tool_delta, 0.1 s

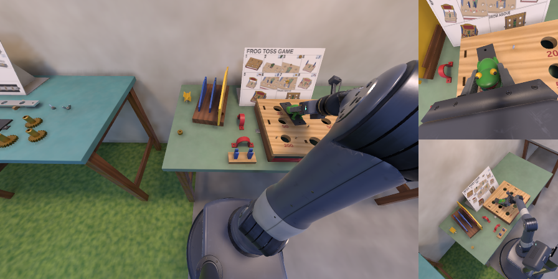R 393 410 476, -11 71 69, 99 0 15, 44. Base. Head 0 53. Camera 561, 0 80 60, 100 0 0

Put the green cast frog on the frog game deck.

R501544508492501508490
